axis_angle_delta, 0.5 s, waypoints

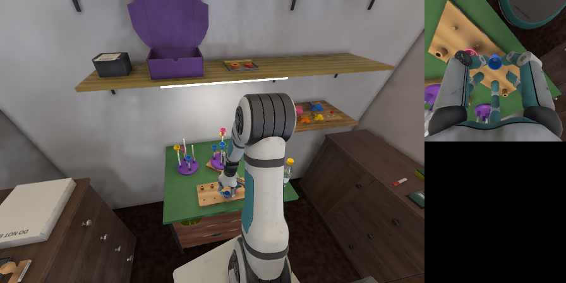R 429 -130 895, 0 0 -100, 41 91 0, 47, tips 0 -32 147, 30 -10 147, 18 25 146, -19 26 147, -30 -10 147. Base. Camera 19 151 1669, 69 -31 -66, -42 -91 0

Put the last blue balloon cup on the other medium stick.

position: 0.0 -0.1 -3.7; rotation: -0.92 -0.21 -0.33 0.2; gripper: 4.7; thumb: 0.0 0.0 0.0; index: 0.0 0.0 -0.1; middle: 0.0 0.0 0.0; ring: 0.0 0.0 0.0; little: 0.0 0.0 0.0
